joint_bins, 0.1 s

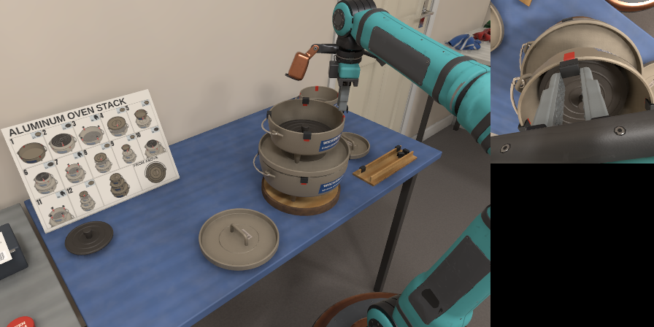R joints 42 -20 103 0 97 -62, 346 -257 302, 0 0 -100, -34 94 0, 19. Camera 155 708 762, 37 -74 -57, -90 -44 -1

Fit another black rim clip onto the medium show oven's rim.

128 128 131 128 126 128 0
